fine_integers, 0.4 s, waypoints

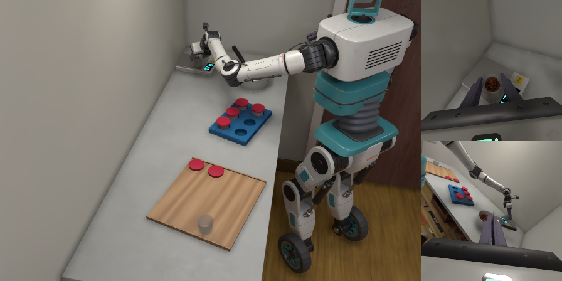R 395 -82 224, 23 94 -24, 91 -12 40, 3. L 744 317 68, 70 -10 -71, -15 -99 0, 51. Base. Camera -940 1253 1091, 66 -40 -63, -51 -86 1
39462,-8228,22395,-13565,-16304,-14918,340,74429,31689,6809,28442,-2107,11755,5074,0,0,0

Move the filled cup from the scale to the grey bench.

39460,-8228,22400,-13564,-16305,-14919,0,74435,31682,7510,28446,-2103,11757,4879,-1,2,-1
